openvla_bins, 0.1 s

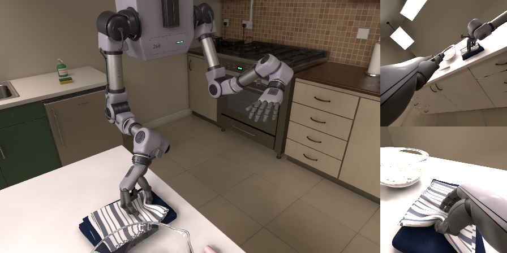R -155 260 857, 34 94 6, -78 32 -53, 33, tips 15 21 125, 22 69 126, 5 69 125, -11 40 66, -27 38 60. L 270 -16 1017, -15 97 17, 50 -8 86, 29, tips 56 -104 74, 30 -143 97, 5 -153 102, -20 -144 97, -44 -119 89. Base. Camera 1551, -3 -89 -45

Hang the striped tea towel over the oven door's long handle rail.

127 128 127 128 128 128 62 128 129 128 129 127 128 128 127 128 128 128 128 128 128 128 128 128 128 128 128 128 77 128 128 128 128 128 128 128 128 128 128 128 128 128 128 128 128 128 128
